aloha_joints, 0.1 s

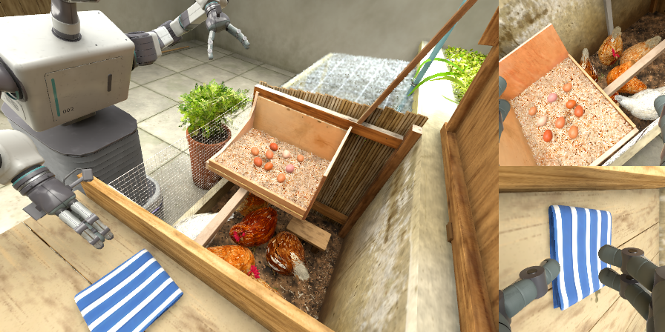R joints 40 73 -5 129 -124 68 -134, 636 -297 314, 75 10 -65, 66 -10 74, 34, tips 0 -28 145, 12 23 146, -12 23 146. L joints 128 123 -65 127 -61 73 -126, 450 418 516, 72 -29 -63, -58 -76 -30, 126, tips 0 75 145, 12 -74 147, -12 -74 147. Torso joints 60. Camera 990 -399 799, -30 69 -66, 85 51 14
[2.230, 2.140, -1.141, 2.214, -1.066, 1.281, -2.196, 1.00, 0.000, 0.075, 0.145, 0.012, -0.074, 0.147, -0.012, -0.074, 0.147, 0.706, 1.267, -0.095, 2.259, -2.156, 1.185, -2.346, 0.27, 0.000, -0.028, 0.145, 0.012, 0.023, 0.146, -0.012, 0.023, 0.146, 0.060]

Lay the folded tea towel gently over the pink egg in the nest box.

[2.230, 2.140, -1.141, 2.214, -1.066, 1.281, -2.196, 1.00, 0.000, 0.075, 0.145, 0.012, -0.074, 0.147, -0.012, -0.074, 0.147, 0.707, 1.266, -0.095, 2.258, -2.155, 1.187, -2.346, 0.27, 0.000, -0.027, 0.146, 0.012, 0.026, 0.147, -0.012, 0.026, 0.147, 0.060]
